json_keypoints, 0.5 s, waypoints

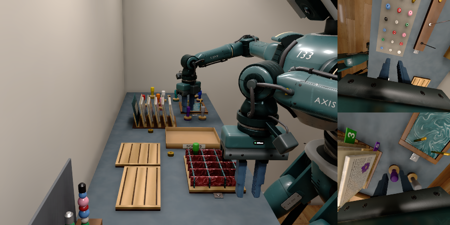R 376 -440 53, -1 -1 -100, -75 -66 1, 32. L 331 363 152, 1 0 -100, 100 1 1, 20. Base. Camera 495 853 466, -2 -95 -32, -100 2 2
{"right": {"points": [377.1, -438.3, 172.8, 395.5, -422.8, 52.4, 356.5, -456.7, 53.2]}, "left": {"points": [329.7, 363.4, 272.2, 350.6, 363.3, 152.4, 310.5, 362.9, 152.1]}, "base": [0.0, 0.0, 0.000]}

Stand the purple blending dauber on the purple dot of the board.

{"right": {"points": [378.1, -438.2, 173.1, 388.7, -428.4, 52.7, 363.3, -450.5, 53.4]}, "base": [-0.1, -0.2, 0.000]}
